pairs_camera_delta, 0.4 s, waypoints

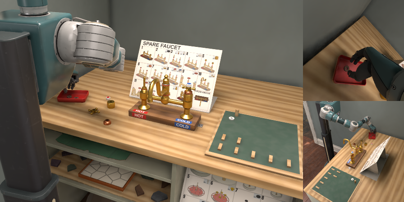R -419 -64 1448, -2 90 45, 30 -42 86, 27, tips 15 26 125, 24 67 125, 6 68 125, -10 40 65, -21 39 60. Base. Camera 1512, 2 -89 -45

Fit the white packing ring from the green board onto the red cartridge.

position x=+0 y=-7 z=-4 rotation rx=-0.2 ry=+0.1 rz=+0.0 grip=+1 thumb thumb_x=+0 thumb_y=-1 thumb_z=+0 index index_x=+0 index_y=+2 index_z=+0 middle middle_x=+0 middle_y=+0 middle_z=+0 ring ring_x=+0 ring_y=+0 ring_z=+0 little little_x=+0 little_y=+0 little_z=+0 | base forward=+0 left=+0 turn_left=+0.0
